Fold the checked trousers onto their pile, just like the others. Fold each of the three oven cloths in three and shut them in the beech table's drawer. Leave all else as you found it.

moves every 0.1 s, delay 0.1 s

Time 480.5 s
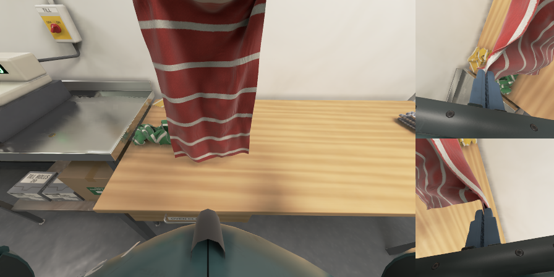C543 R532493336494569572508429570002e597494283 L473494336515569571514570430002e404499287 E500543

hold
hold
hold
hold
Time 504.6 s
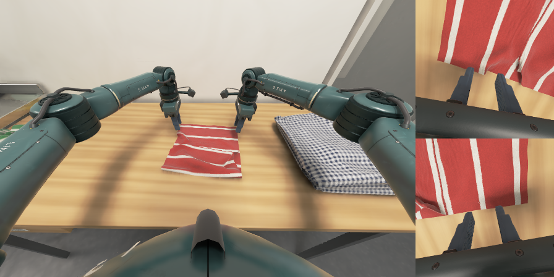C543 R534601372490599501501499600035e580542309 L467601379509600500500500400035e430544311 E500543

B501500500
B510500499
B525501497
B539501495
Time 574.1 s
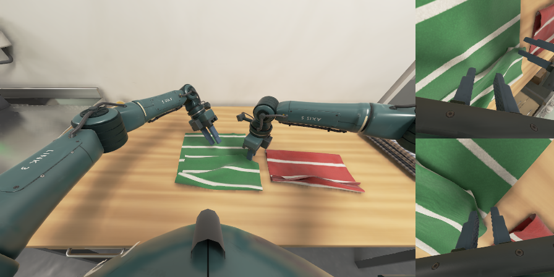C543 R545612342501600501564499577020e603540298 L509604355552577462562436455030e443552311 E500543

R500500500
hold
R500499501500500500515 L499500500500500500505
R500497502500499500500 L496498501503502500500
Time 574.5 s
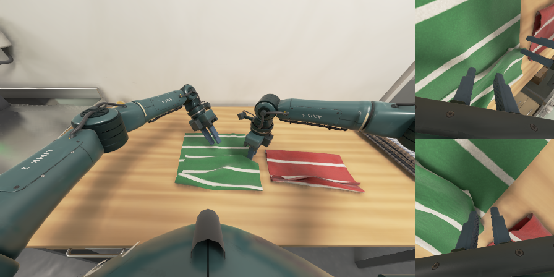C543 R545611342500600500564500577020e603540298 L509604355552577462562436455030e443552311 E500543

R500494504500497500500 L492496502505505501500
R500490506500495500500 L488495503508508502500
R499489509500494500500 L486494504510510502500
R499489511500493500500 L484494506512511502500
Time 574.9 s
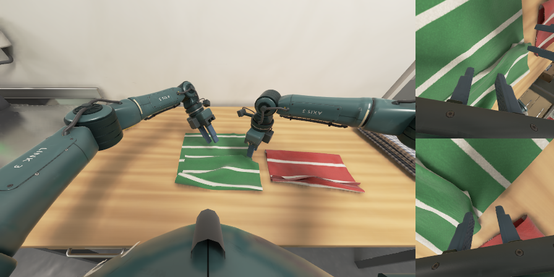C543 R545608344500600500560500580035e602539298 L505603356547581465559442444035e440550312 E500543

R499490511500493500500 L484495507511511503500
R499491512500494500500 L484496508511511503500
R499493513500494500500 L485497509511511503500
R499494514500493499500 L485498510511511502500
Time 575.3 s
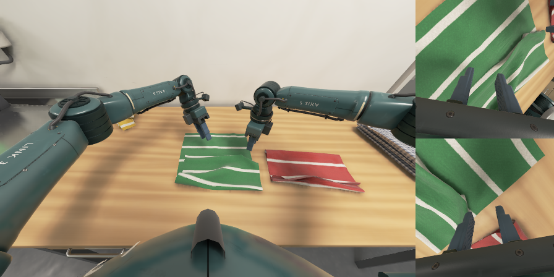C543 R545604350500600500552500586035e600538300 L498600359539588473550455426035e436546312 E500543

R499495514501493499500 L485499510511511502500
R499496515501494500500 L484499511512510503500
R499497515500493500500 L485499511512511503500
R499499516500491501500 L485501512509512504500
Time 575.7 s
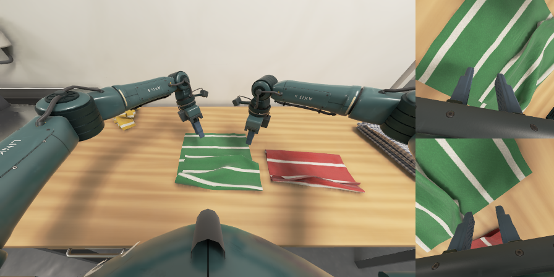C543 R544602356500600501543499590035e596537302 L492600363531593483539471413035e433543311 E500543

R499501517500490501500 L485502513507512505500
R499502518500489501500 L485502513507513506500
R498502519500488501500 L485503514507513506500
R498502520501488502500 L485504516507513506500
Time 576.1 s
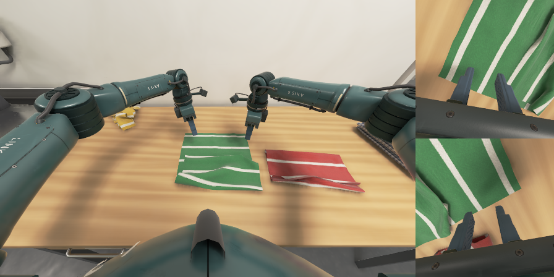C543 R544602363499600500528500596035e591538305 L485600369521597489523484404035e434541312 E500543

R499504522501488502500 L485505518507513507500
R499505523501488502500 L485506518507513507500
R498506522500489501500 L486507518507512506500
R499505518500491501500 L488506515506509505500
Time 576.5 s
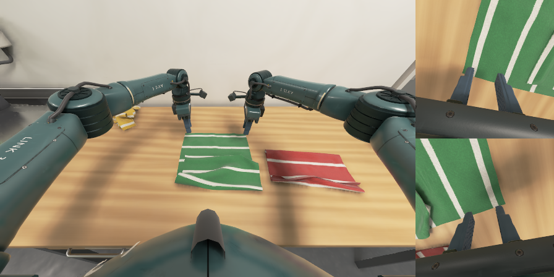C543 R543604373496600500511500599035e584541308 L479603376510599496505495400035e439541312 E500543

R499503513501494501500 L492504511504507503500
R500502507501497500500 L496502505
R500501502 L499501501501501501500
L500500500
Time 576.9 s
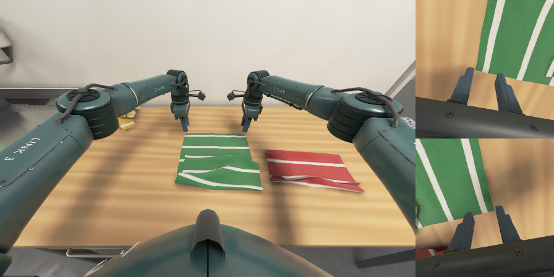C543 R543605378495600500503500600035e577542310 L476604380506600500497500400035e442542312 E500543

hold
R500500500500500500496 L500500500500500500496
R500504500 L500503500
R501508501500500499500 L500507501500499501500
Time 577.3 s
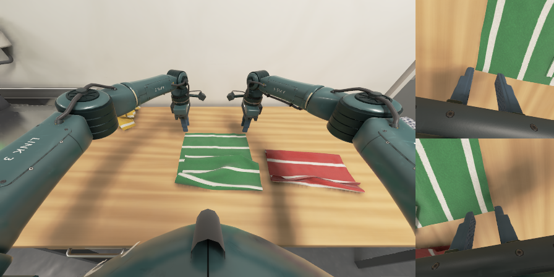C543 R543605378496600500503500600031e577542310 L476604380505600500497500400031e441542312 E500543

R502512501 L500512502500499502500
R502514502500500498500 L501515502500500502500
R502516502500500498500 L501516501500500502500
R501516502500499498500 L500515501500499502500
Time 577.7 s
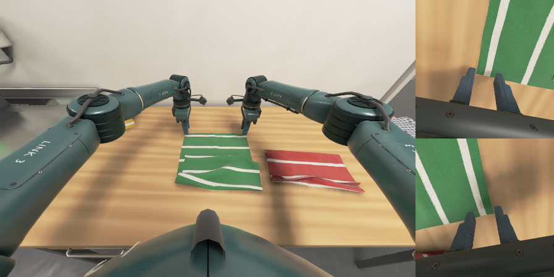C543 R544611378498600500503500600031e575545310 L476609381503600500497500400031e444544312 E500543

R502513501 L500512501500499502500
R502508501500500499500 L500508501
R501504500 L500504501500500501500
hold
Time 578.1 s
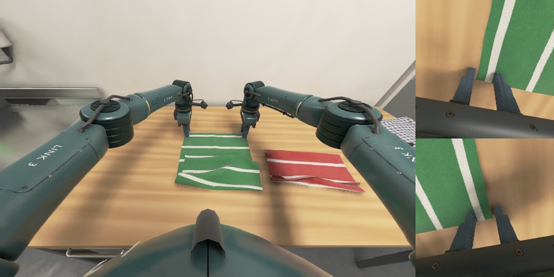C543 R544615379500600500502500600031e573547310 L476614381500600500498500400031e449547312 E500543

R500500500
hold
R500500500
R500501500 L500501500
R500502500 L500502500
R500503500 L500503500
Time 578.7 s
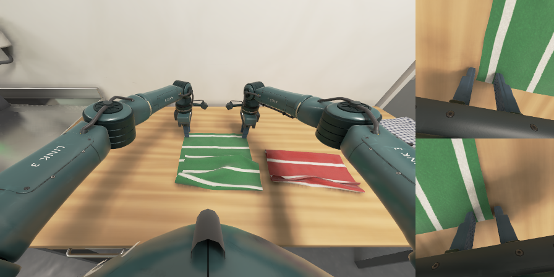C543 R544616379500600500502500600031e573548310 L476614381500600500498500400031e450548312 E500543

R500503500 L500503500
R500503500 L500503500
R500504500 L500504500
hold
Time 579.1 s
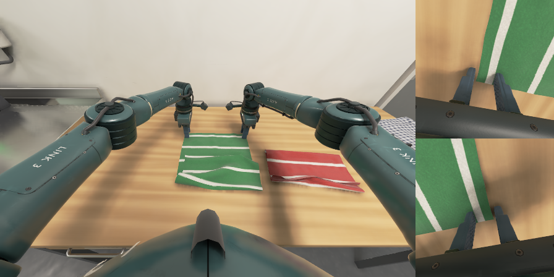C543 R544616379500600500502500600031e573548311 L476615381500600500498500400031e450549312 E500543

R500504500500500500497 L500504500500500500497
L500504499
R500503499 L500504499500500500496
R500504499500500500497 L500504499
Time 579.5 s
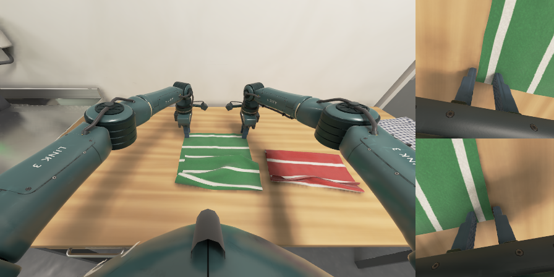C543 R544616379500600500502500600028e573548311 L476615381500600500498500400028e450549312 E500543

R500504499500500500495 L500503499500500500497
R500503499 L500503499
R500503499500500500497 L500503499500500500497
R500504498 L500504499
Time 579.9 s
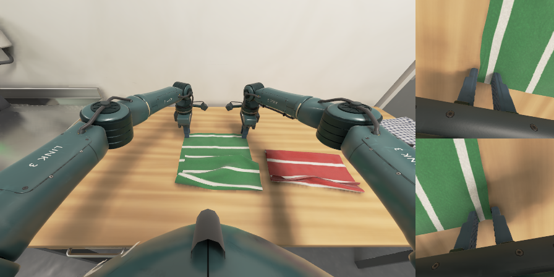C543 R544616378500600500502500600023e574548311 L476615381500600500498500400023e448548312 E500543

R500503499500500500497 L500504499500500500497
R500503498
R500504499500500500497 L499503499500500500497
R500504498 L499504498
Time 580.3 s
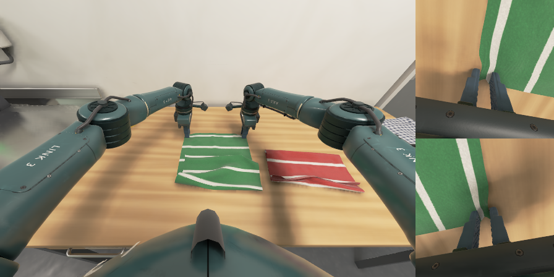C543 R544616378500600500502500600017e575548310 L476615380500600500498500400018e447548312 E500543

R500503498500500500493 L500504498500500500492
R500503497500500500493 L500503497499500500493
R501503497 L500504497499500500495
R501504497499500500495 L500504497
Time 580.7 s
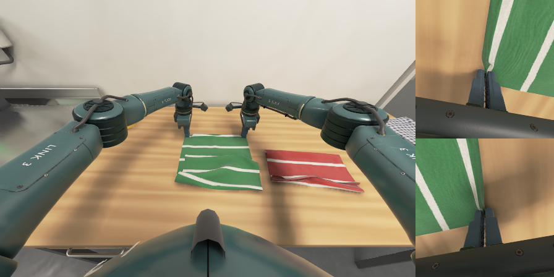C543 R544616377500600501502499600005e576548310 L476615379500600500498500400006e445547312 E500543

L500503498500500500500
hold
hold
hold
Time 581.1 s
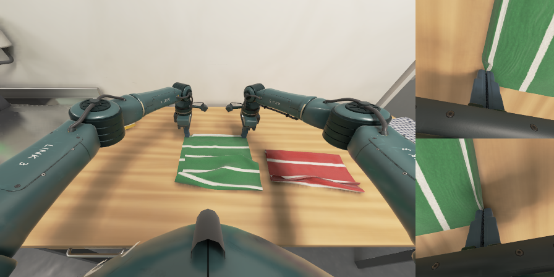C543 R544616376500600500502500600002e577547310 L476615379500600500498500400001e444547312 E500543

R500499497 L499500498
R500495495500500500500 L499495495500500500500
R500489493501500500500 L500489492501500500500
R500483491 L500483491
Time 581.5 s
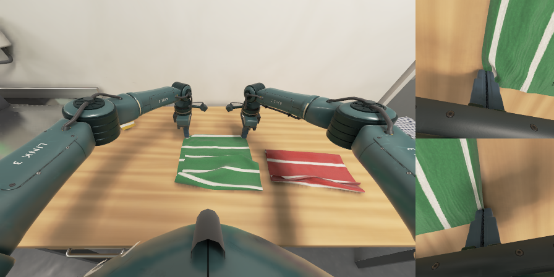C543 R544615374500600501502499600002e578547309 L476614377500600500498500400001e441546312 E500543

R500481490501500499500 L499482490501500500500
R500483491501500499500 L499483491501500500500
R499487493501500500500 L500488493
R500491495 L501491495
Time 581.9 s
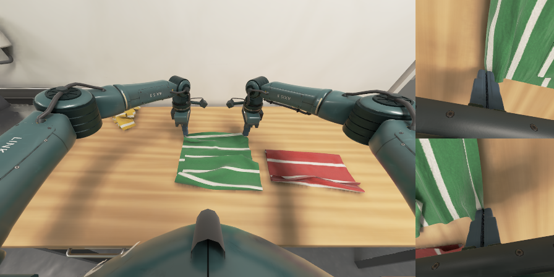C543 R544608370501600502502498600002e584542308 L476606373500600502498502400001e433541312 E500543

R500496497 L500496497
R500499499
L500500500
hold
hold
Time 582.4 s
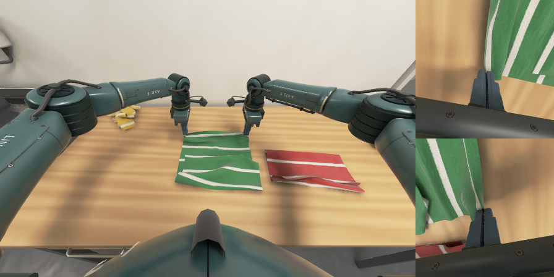C543 R544606369500600503502497600002e586541307 L476605372500600502498502400001e431539311 E500543

hold
R499493495501499500500 L500494494501500500500
R499485488502499501500 L500486487502500499500
R498476482503499502500 L500477480503499498500
R498473478503499503500 L500473476503499497500
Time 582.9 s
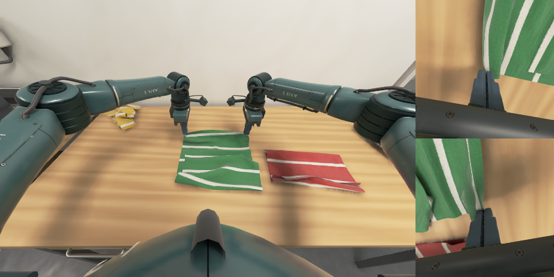C543 R544603367500600504501496600002e589539306 L476602369501600504498504400001e428537310 E500543

R498471475502499503500 L500471474503499497500
R498470474502499504500 L500471473503499497500
R499471474503499503500 L500471473503500497500
R500472474503499503500 L499472473502500497500
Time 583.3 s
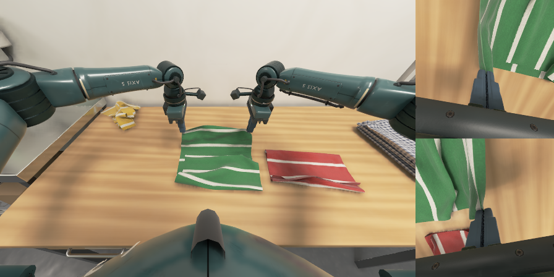C543 R542591357495600508500492600002e599534300 L476590359505599509500509400001e416529306 E500543

R499472473503499503500 L500472473502500498500
R500472472502499502500 L500472472503500498500
R500472472502500502500 L500473471503500498500
R500473472502500502500 L499473472502500498500
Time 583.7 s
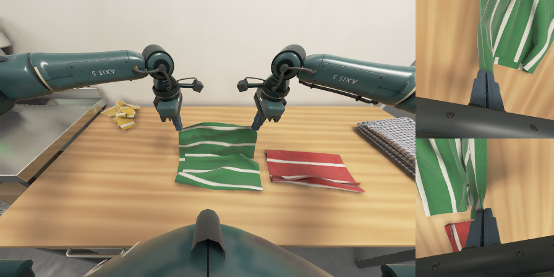C543 R542579345491599513499487599002e607529294 L476578347509599514500514401001e407523301 E500543

R501473471503499502500 L500473472502500498500e487486487
R501473472503499502500e513488483 L500473472502501498500e488484486
R500472471503500502500 L500472472503501498500
R500472472502500502500 L500472473503500498500
